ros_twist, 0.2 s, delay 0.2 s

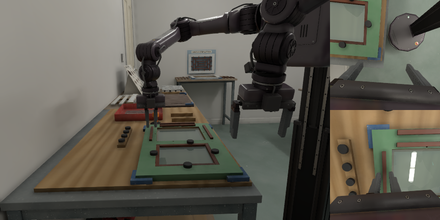R 496 -317 66, -1 -2 -100, -93 37 0, 20. L 390 115 143, -9 -18 -98, -90 43 0, 110. Camera 833 484 330, -43 -87 -23, -89 45 -2

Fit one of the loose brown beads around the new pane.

right_twist: {linear: {x: -0.003, y: 0.004, z: 0.002}, angular: {x: 0.00, y: 0.00, z: 0.00}}
right_gripper: {position: 0.020}
left_twist: {linear: {x: 0.000, y: 0.000, z: 0.000}, angular: {x: 0.00, y: 0.00, z: 0.00}}
left_gripper: {position: 0.110}
